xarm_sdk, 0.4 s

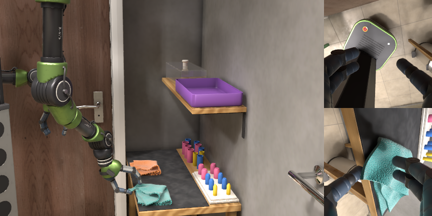R 358 -285 768, 52 -56 -64, 45 -46 77, 41, tips 0 -29 145, 12 29 147, -12 29 147. L 258 61 955, 0 0 -100, 45 -89 0, 56, tips 0 37 145, 12 -36 147, -12 -36 146. Base. Camera -812 -1319 1480, 77 59 -24, 61 -79 0
right.set_servo_cartesian([358.1, -284.6, 767.6, 130.0, 0.4, 43.3])
right.set_gripper_position(277)
right.move_thumb(0.0, -29.1, 145.5)
right.move_index(11.5, 28.9, 146.6)
right.move_middle(-11.5, 29.4, 146.5)
left.set_servo_cartesian([257.7, 60.6, 954.7, 180.0, -0.2, 26.9])
left.set_gripper_position(375)
left.move_thumb(0.0, 36.8, 145.3)
left.move_index(11.5, -35.9, 146.7)
left.move_middle(-11.5, -35.9, 146.4)
base.move(0.0, 0.0, 0.0)

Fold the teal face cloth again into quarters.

right.set_servo_cartesian([357.7, -283.0, 774.2, 129.9, 0.4, 43.3])
right.set_gripper_position(217)
right.move_thumb(0.0, -25.5, 145.4)
right.move_index(11.5, 24.2, 146.1)
right.move_middle(-11.5, 25.3, 145.3)
left.set_servo_cartesian([257.6, 60.6, 954.8, 180.0, -0.1, 26.9])
left.move_index(11.5, -36.4, 146.8)
left.move_middle(-11.5, -36.2, 146.4)
